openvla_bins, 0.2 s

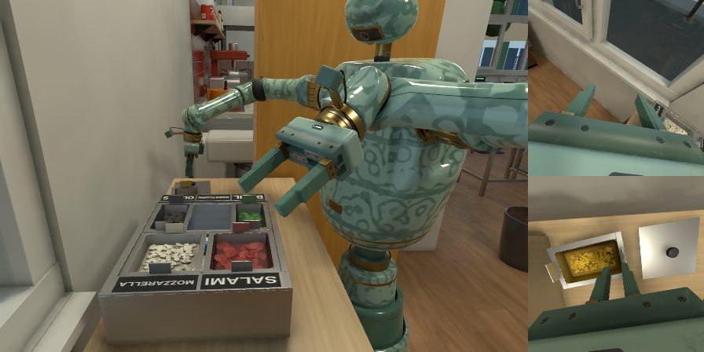R -285 -16 1221, -18 93 31, -24 -34 91, 21. L 2 20 404, -72 62 -30, -57 -30 76, 72. Base. Camera 541, 2 -94 -34

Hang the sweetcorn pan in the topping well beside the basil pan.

125 126 141 127 129 128 48 128 128 128 128 128 128 166 128 128 128
